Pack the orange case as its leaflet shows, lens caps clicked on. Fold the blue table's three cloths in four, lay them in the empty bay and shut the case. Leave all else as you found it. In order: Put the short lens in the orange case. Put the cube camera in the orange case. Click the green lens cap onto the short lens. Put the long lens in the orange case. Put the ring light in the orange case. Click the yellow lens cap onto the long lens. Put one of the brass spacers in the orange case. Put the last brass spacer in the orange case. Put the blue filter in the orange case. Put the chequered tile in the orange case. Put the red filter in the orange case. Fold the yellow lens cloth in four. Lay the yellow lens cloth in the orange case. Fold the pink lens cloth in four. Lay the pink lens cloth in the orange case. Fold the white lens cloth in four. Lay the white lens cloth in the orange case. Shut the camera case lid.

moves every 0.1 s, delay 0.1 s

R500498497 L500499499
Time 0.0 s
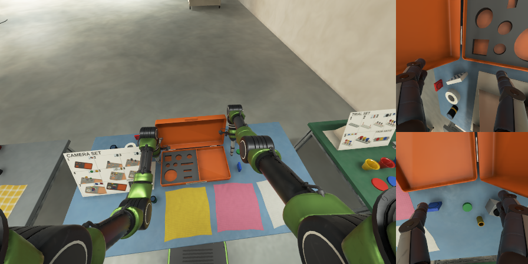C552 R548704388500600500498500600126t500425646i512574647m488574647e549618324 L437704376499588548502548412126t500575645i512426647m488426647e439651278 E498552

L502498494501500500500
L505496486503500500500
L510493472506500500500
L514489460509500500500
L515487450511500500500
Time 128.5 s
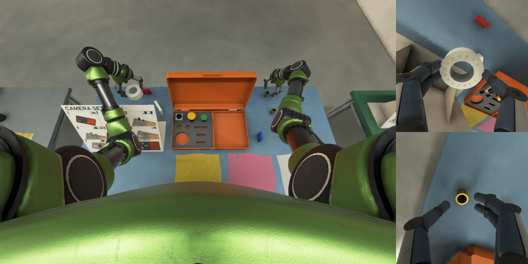C569 R608699394500600499556499417043t500470645i512530646m488530647e580625303 L410662367500600500588500547072t500545645i512456646m488456646e423642285 E500569

R499511499500500499500t500500501i500499500m500499500
R499508498
Rt500499500i500501500
hold
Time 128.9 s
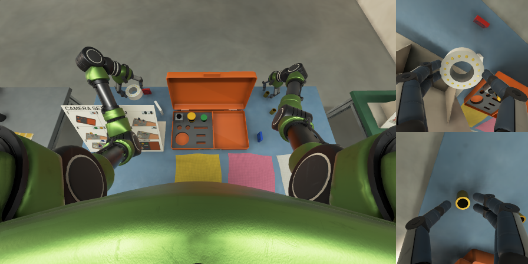C569 R607703394501600499555498417041t500470646i512528646m488528646e580624304 L410662367500600500588500547072t500545645i512456646m488456646e423642285 E500569

hold
hold
R500499499t500505500i500495500m500495500
hold
Rt500505500m500495500
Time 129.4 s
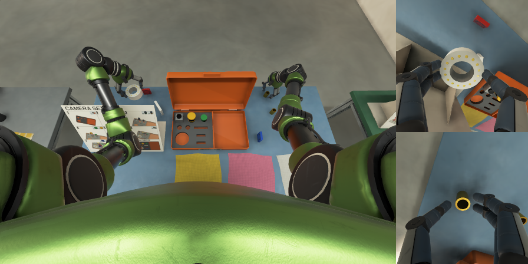C569 R607704394501600499555498417035t500474645i512526646m488525646e580624304 L410662367500600500588500547072t500545645i512456646m488456646e423642285 E500569

Rt500505500i500495500m500495500
Rt500505500m500495500
Rt500505500i500496500m500495500
Rt500505500i500496500m500495500
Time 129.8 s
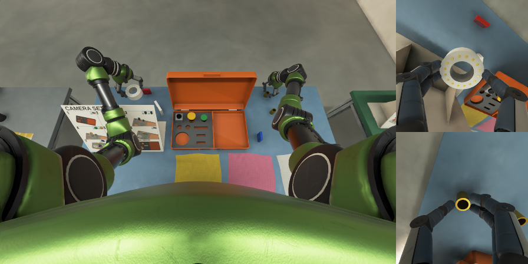C569 R607703394501600499555498417025t500479645i512521646m488520646e580624304 L410662367500600500588500547072t500545645i512456646m488456646e423642285 E500569

Rt500505500i500496500m500495500
Rt500499500i500496500m500498500
Rt500502499i500499499
Rt500507497i500496498m500495498
Rt500512496i500494498m500493497
Rt500510497
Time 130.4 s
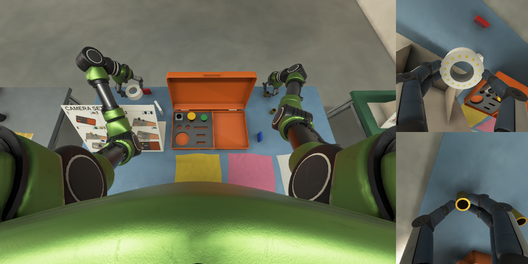C569 R607704394501600499555498417020t500481645i512519646m488517647e580624304 L410662367500600500588500547072t500545645i512456646m488456646e423642285 E500569

hold
Ri500493498m500492498
hold
hold
R499496498i500492498m500492497
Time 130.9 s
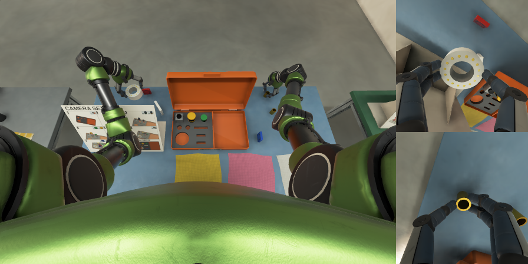C569 R607703394501600499555498417018t500483645i512519646m488517647e580624304 L410662367500600500588500547072t500545645i512456646m488456646e423642285 E500569

R500492498t500509497
R500487498
R500482498
R498476492
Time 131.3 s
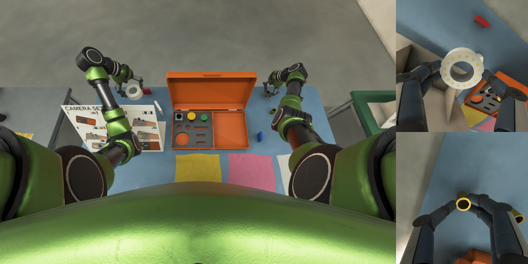C569 R607701394501600499555498417018t500483645i512518646m488517646e580625303 L410662367500600500588500547072t500545645i512456646m488456646e423642285 E500569

R496469485
R494464476500499500500
R492462466500498501500
R488467456500495501500
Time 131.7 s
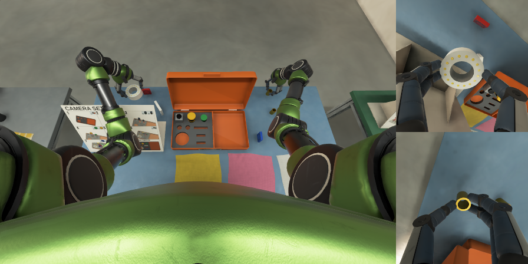C569 R606692389501600499556499417018t500483645i512518646m488517646e578630298 L410662367500600500588500547072t500545645i512456646m488456646e423642285 E500569

R483474447500491501500
R478484441500486500500
R475491437500483500500
R473495436500482501500
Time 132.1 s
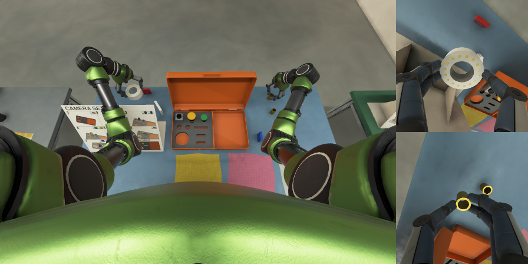C569 R600684371501600500565499424018t500483645i512518646m488517646e571642282 L410662367500600500588500547072t500545645i512456646m488456646e423642285 E500569

R471497436499481501500
R466498438499481501500
R460498442499481501500
R452498449500483501500
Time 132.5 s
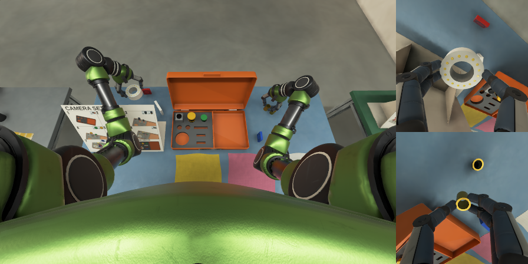C569 R592684355501600500577500437018t500483645i512518646m488517646e566647271 L410662367500600500588500547072t500545645i512456646m488456646e423642285 E500569

R446498457500484501500
R440498466500486501500
R436498474499487501500
R433497480499489501500
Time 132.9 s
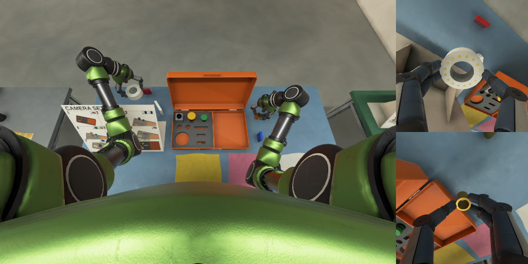C569 R576683342500600501587500451018t500483645i512518646m488517646e557652258 L410662367500600500588500547072t500545645i512456646m488456646e424642285 E500569

R432497484499490501500
R432497486500491501500
R432497486500491501500
R432497487500491501500
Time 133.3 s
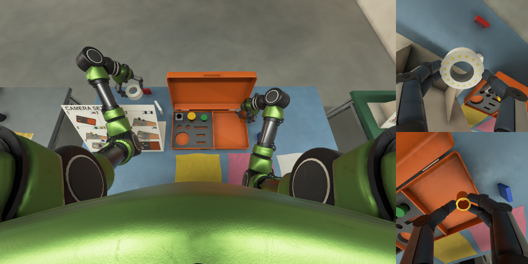C569 R555682337500600500592500461018t500483645i512518646m488517646e552653250 L411662367500600500588500547072t500545645i512456646m488456646e424642285 E500569

R432497486500491501500
R432497487500491501500
R432498487500491501500
R431498489500492501500
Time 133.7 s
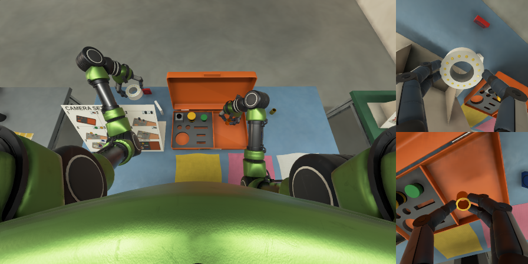C569 R531682333501600500596499471018t500483645i512518646m488517646e551653246 L411662367500600500588500547072t500545645i512456646m488456646e424642286 E500569

R431498491500492501500
R431499494500493500500
R430499498500494500500
R430500501500496499500
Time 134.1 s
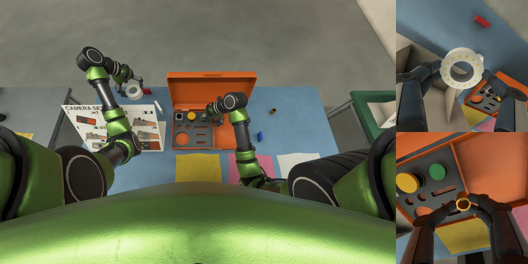C569 R512681331501600500598499478018t500483645i512518646m488517646e550653247 L411662367500600500588500547072t500545645i512456646m488456646e424642286 E500569

R430501503500497499500
R430502505500497499500
R432502506
R436504505500498500500
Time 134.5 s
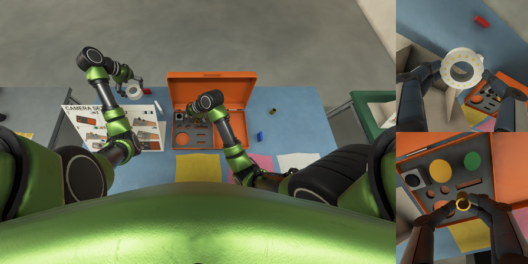C569 R490682332503600499598497482018t500483645i512518646m488517646e545652255 L411662367500600500588500547072t500545645i512456646m488456646e424642285 E500569

R443508504500498500500i500492497
R456512503
R469516502
R479517501
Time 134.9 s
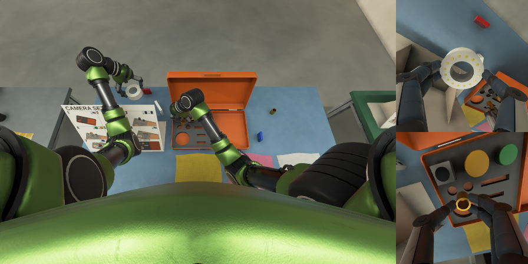C569 R473685334504600499599496484018t500483645i512518646m488517646e538650262 L411662367500600500588500547072t500545645i512456646m488456646e424642285 E500569

R485518500
R489515500
R492512500
hold
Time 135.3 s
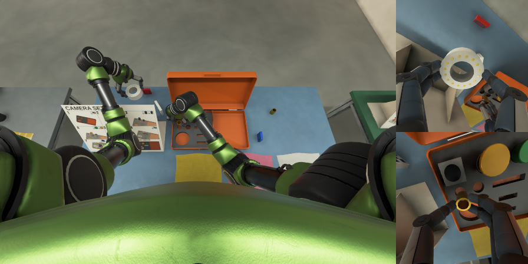C569 R468691334504600499599496484018t500483645i512518646m488517646e535649264 L411662367500600500588500547072t500545645i512456646m488456646e424642285 E500569

R498504499
hold
hold
hold
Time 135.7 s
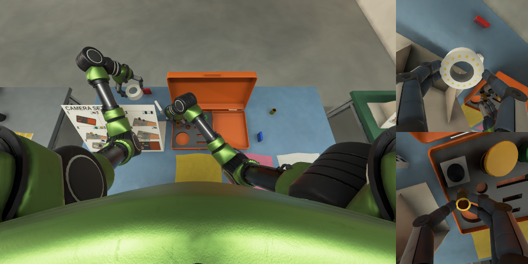C569 R467692334503600499599496484018t500483645i512518646m488517646e535649264 L411662367500600500588500547072t500545645i512456646m488456646e424642285 E500569

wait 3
R502499499
hold
hold
R502500499
R502502499
R502505499
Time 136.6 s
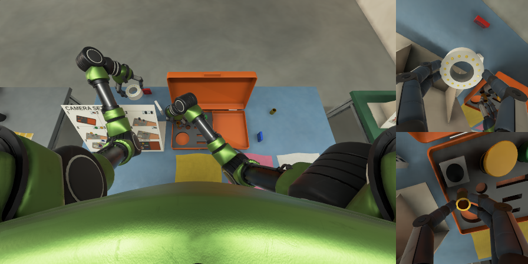C569 R467692334503600499599497484018t500483645i512518646m488517646e535649264 L411662367500600500588500547072t500545645i512456646m488456646e424642285 E500569

R502507499500499499500
R502508499
R502507500
R502506500
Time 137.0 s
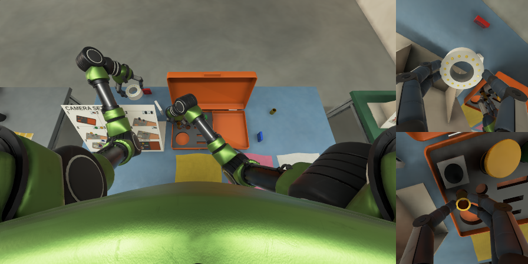C569 R468695334504600499599496484018t500483645i512518646m488517646e535649264 L411662367500600500588500547072t500545645i512456646m488456646e424642285 E500569

R501504499
R501503499
hold
R501501499
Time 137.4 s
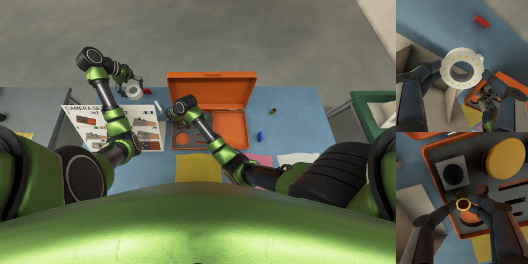C569 R468696334504600499599496485018t500483645i512518646m488517646e535649264 L411662367500600500588500547072t500545645i512456646m488456646e424642285 E500569

hold
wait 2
R500500499
R500500498
hold
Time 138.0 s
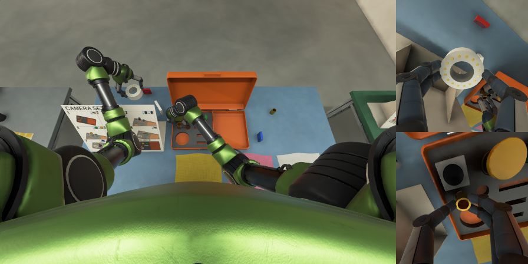C569 R468697334504600499599496485018t500483645i512518646m488517646e535649264 L411662367500600500588500547072t500545645i512456646m488456646e424642285 E500569

R500500498
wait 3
R501500499
R501501500
R500502499
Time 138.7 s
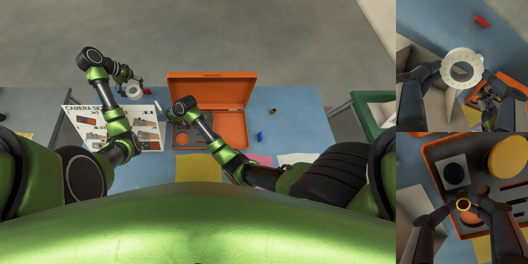C569 R467697334504600499599496485018t500483645i512518646m488517646e535649264 L411662367500600500588500547072t500545645i512456646m488456646e424642285 E500569

R500504499
R500504499
R501505499
R501505499
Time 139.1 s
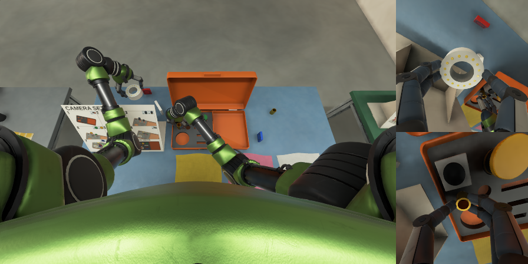C569 R467698334504600499599495485018t500483645i512518646m488517646e535649264 L411662367500600500588500547072t500545645i512456646m488456646e424642285 E500569

R501505499
R501505499
hold
R501502499
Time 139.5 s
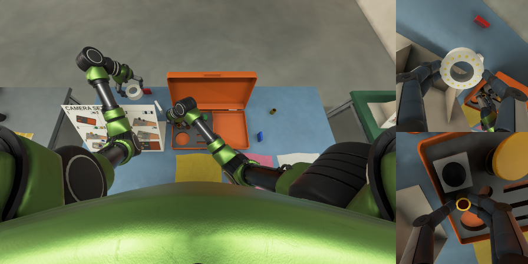C569 R467700334504600499599496485018t500483645i512518646m488517646e535650264 L411662367500600500588500547072t500545645i512456646m488456646e424642285 E500569

hold
hold
hold
Rt500506498i500493498m500494498
Rt500502499i500498499m500498499
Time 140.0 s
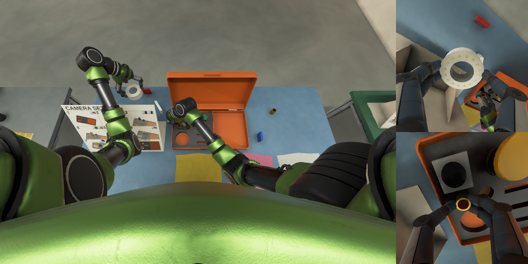C569 R467701334504600499599496485018t500483645i512518646m488517646e535650264 L411662367500600500588500547072t500545645i512456646m488456646e424642285 E500569

Rt500499500i500501500m500501500
Rt500498500i500502500m500502500
Rt500497500i500503500m500503500
Rt500496500i500504500m500504500
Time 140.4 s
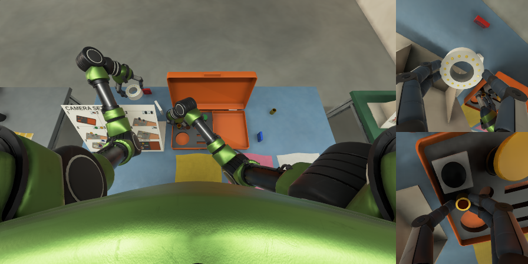C569 R467701334504600499599496485022t500480645i512520646m488519647e535650264 L411662367500600500588500547072t500545645i512456646m488456646e424642285 E500569

Rt500495500i500504500m500505500
Ri500502500
Rm500502500
hold
hold
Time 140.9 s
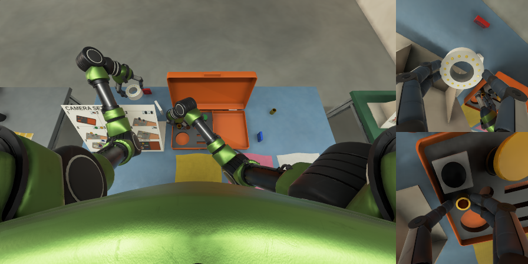C569 R467701334504600499599496485031t500475645i512524646m488524647e535650264 L411662367500600500588500547072t500545645i512456646m488456646e424642285 E500569

hold
R501495499
R501489499
R502481499
R505475498t500498500i500502500m500502500
R518474493500502501500
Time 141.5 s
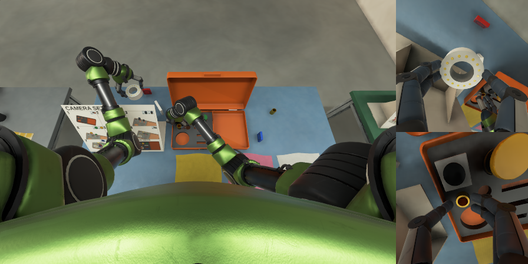C569 R467698334504600499599496485032t500475645i512524646m488524647e535650264 L411662367500600500588500547072t500545645i512456646m488456646e424642285 E500569

R535477486500504501500t500497500i500503500m500503500
R550481480500505502500
R560485477500506502500t500497500i500503500m500503500
R564488478500506501500
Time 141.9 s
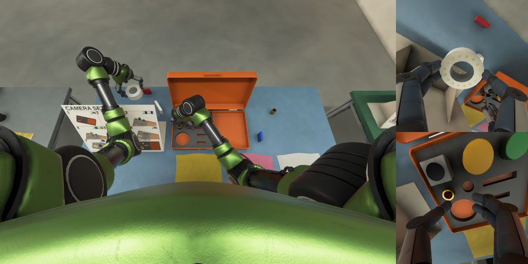C569 R480690330502600500598498480038t500472645i512527647m488527647e543652256 L411662367500600500588500547072t500545645i512456646m488456646e424642285 E500569

R566490481500506501500t500498500i500503500m500503500
R567492488500505501500m500502500
R568494494500505500500t500498500i500502500m500502500
R569496501501504500500
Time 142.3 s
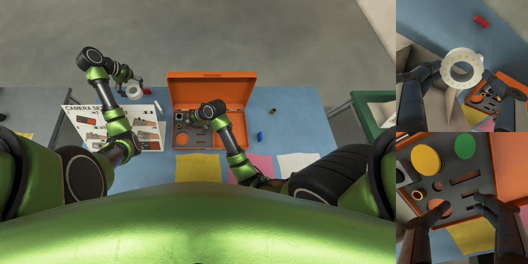C569 R497687326500600500597499475043t500470645i512529647m488530647e549653247 L410662367500600500588500547072t500545645i512456646m488456646e424642286 E500569

R569498506500503500500i500501500
R569499510500502500500i500501500m500501500
R568500513500502500500t500499500i500501500
R567501517
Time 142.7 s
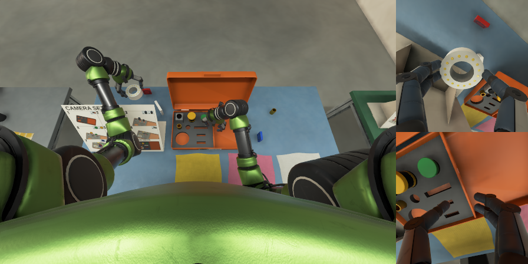C569 R519687328500600500596500471045t500468645i512531647m488531647e551653241 L411662368500600500588500547072t500545645i512456646m488456646e424642286 E500569

R567501520
R566502522500501499500
R566503523i500501500m500501500
R566503523500501499500
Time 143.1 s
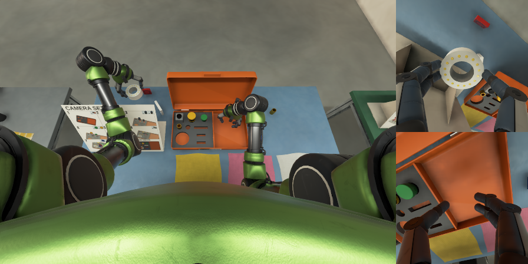C569 R539687334499600500595501470046t500468645i512531647m488531647e551653244 L411662368500600500588500547072t500545645i512456646m488456646e424642286 E500569

R566502524
R566502523
R565502524t500499500
R565503523500501499500
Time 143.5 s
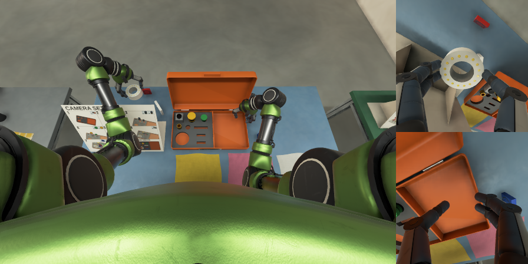C569 R559688341499600500595500470047t500468645i512532647m488532647e553652254 L411662367500600500588500547072t500545645i512456646m488456646e424642285 E500569

R565503523
R565502523
R565502524t500499500i500501500m500501500
R565502524
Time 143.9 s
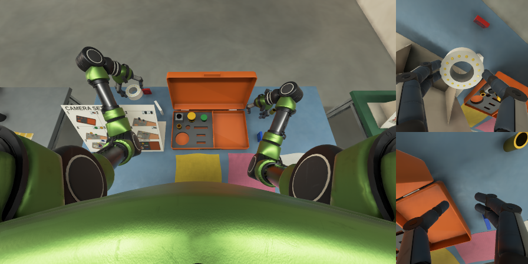C569 R582690350500600500595500469048t500467645i512532647m488532647e562649268 L410662367500600500588500547072t500545645i512456646m488456646e424642285 E500569

R565502523
R565502523501501499500
R563502522i500501500m500501500
R555501519
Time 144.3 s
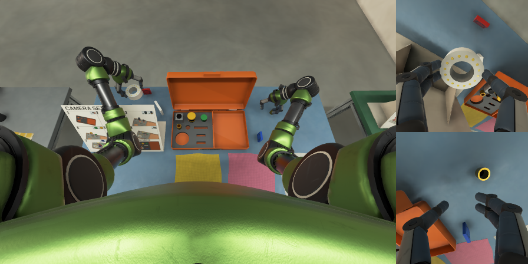C569 R602691358500600500595500468049t500466645i512532647m488532647e573643279 L410662367500600500588500547072t500545645i512456646m488456646e423642285 E500569

R544500515
R528499509
R514499504
hold
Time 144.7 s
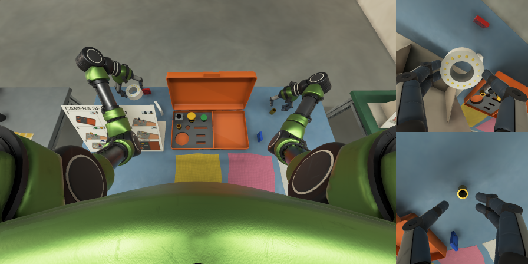C569 R613691362500600500595500468050t500466645i512533647m488533647e580638285 L410662367500600500588500547072t500545645i512456646m488456646e423642285 E500569

hold
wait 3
R499500499
R498500499
hold
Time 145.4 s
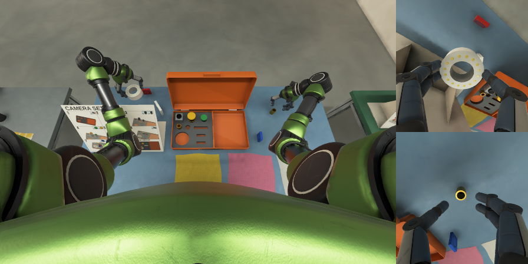C569 R613691362501600500595500468050t500466645i512533647m488533647e580638285 L410662367500600500588500547072t500545645i512456646m488456646e423642285 E500569

hold
hold
hold
R499502499i500499500m500499500
R499505499i500499500
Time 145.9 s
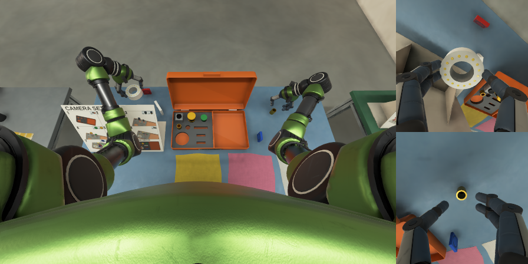C569 R613691362501600500595500468049t500466645i512533647m488533647e580638285 L410662367500600500588500547072t500545645i512456646m488456646e423642285 E500569

R498509499499501499500t500504500i500497500m500497500
R497513499t500503500i500497500m500497500
R496515499499501498500
R496516498499500498500t500506499i500495499m500495499
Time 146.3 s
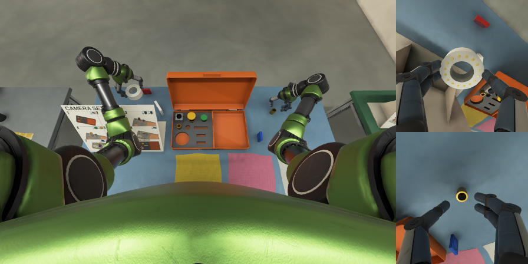C569 R612695362501600499594498467044t500469645i512530647m488530647e579638285 L410662367500600500588500547072t500545645i512456646m488456646e423642285 E500569

R497515499t500502500i500499500m500498500
R498514499t500505499i500496499m500496499
R499513499500500499500t500501500i500499500m500499500
R499512499t500499500i500501500m500501500
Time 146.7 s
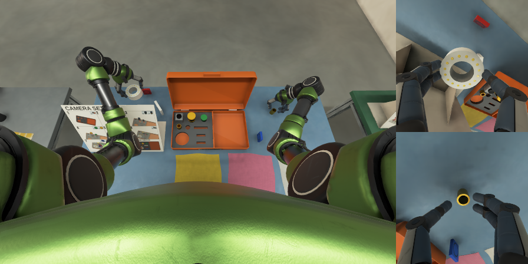C569 R612699362503600499594497467037t500473645i512527646m488527646e579639285 L410662367500600500588500547072t500545645i512456646m488456646e423642285 E500569

R499510499t500498501i500500501m500500501
R500508499
R500505499
hold
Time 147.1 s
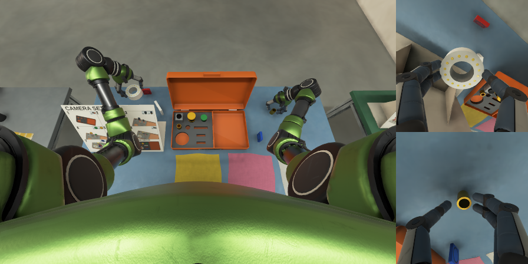C569 R612703362503600498594496467039t500471646i512527647m488527647e578638285 L410662367500600500588500547072t500545645i512456646m488456646e423642285 E500569

hold
hold
Rt500505500i500495500m500495500
Rm500494500
Rt500505500i500495500m500494500
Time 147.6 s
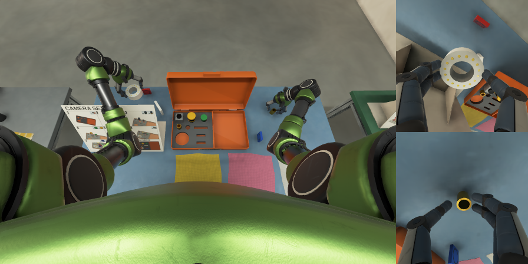C569 R612703362503600498594496467034t500474646i512525647m488525647e578638285 L410662367500600500588500547072t500545645i512456646m488456646e423642285 E500569

Rt500505500i500495500m500494500
Rt500505500i500495500m500494500
Rt500505500i500494500m500494500
Rt500505500i500494500m500494500
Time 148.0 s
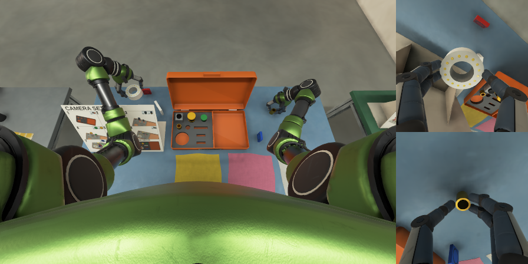C569 R612703362503600498594496467022t500480646i512519647m488518647e578638285 L410662367500600500588500547072t500545645i512456646m488456646e423642285 E500569

Rt500502499i500498499m500498499
Rt500506498i500496498m500495498
Rt500510496i500493497m500492497
Rt500512496i500492497m500491497
